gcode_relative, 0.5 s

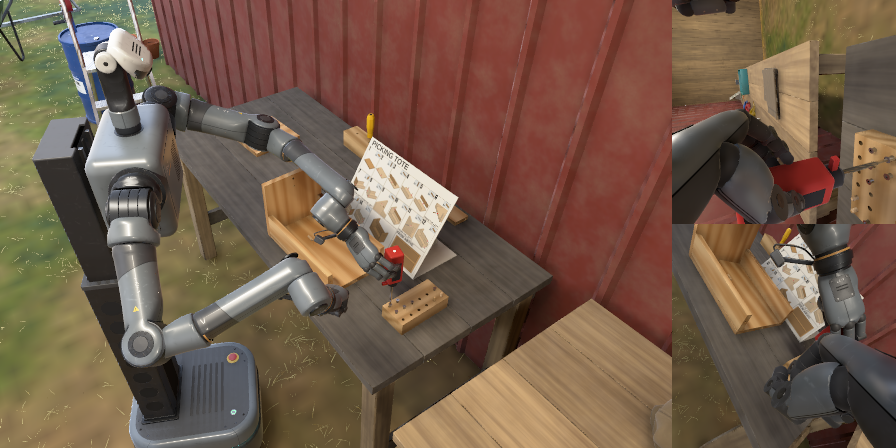R 478 -354 1002, 0 -1 -100, 57 82 0, 0, tips 38 63 102, 25 42 64, 6 40 65, -13 37 60. L 657 -206 1001, 76 9 -65, -9 100 4, 33, tips 17 -22 123, 26 -71 125, 6 -73 124, -15 -72 121. Base. Camera 381 -1204 2048, 11 75 -66, 99 -15 -1

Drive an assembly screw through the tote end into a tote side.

T2 G91 G1 X0.4 Y-0.4 Z-3.1 A0.0 B0.0 C0.0 S18.2
